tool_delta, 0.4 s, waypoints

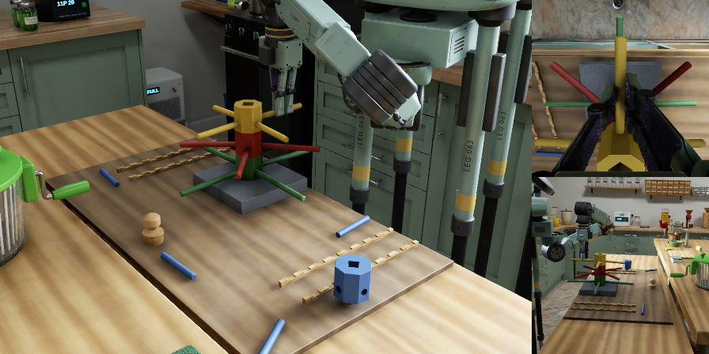R 28 436 1290, 0 100 1, 62 0 -78, 11. Base. Camera 621, 0 43 90, 100 1 0

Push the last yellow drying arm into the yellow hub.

R490500500500500500496 B500500500
